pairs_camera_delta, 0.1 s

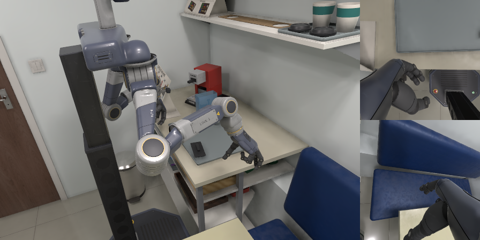R 227 153 955, -16 85 51, 96 25 -12, 96, tips 15 -12 123, 24 106 124, 7 106 125, -10 40 67, -21 38 60. L -132 10 1506, -24 96 -15, -52 -26 -82, 34, tips 15 -22 124, 24 -71 125, 7 -71 125, -10 -40 66, -22 -39 59. Base. Camera 827, -9 -87 -48

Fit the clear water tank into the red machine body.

R: position x=-4 y=-5 z=+3 rotation rx=-0.4 ry=+0.1 rz=-0.2 thumb thumb_x=+0 thumb_y=+0 thumb_z=+0 index index_x=+0 index_y=+0 index_z=+0 middle middle_x=+0 middle_y=+0 middle_z=+0 ring ring_x=+0 ring_y=+0 ring_z=-1 little little_x=+0 little_y=+0 little_z=-1 | L: position x=-4 y=-1 z=+4 rotation rx=-0.4 ry=-0.1 rz=+0.3 grip=-1 thumb thumb_x=+0 thumb_y=+0 thumb_z=+0 middle middle_x=+0 middle_y=+0 middle_z=+0 ring ring_x=+0 ring_y=+0 ring_z=-1 little little_x=+1 little_y=+0 little_z=+0 | base forward=-9 left=+38 turn_left=+3.4
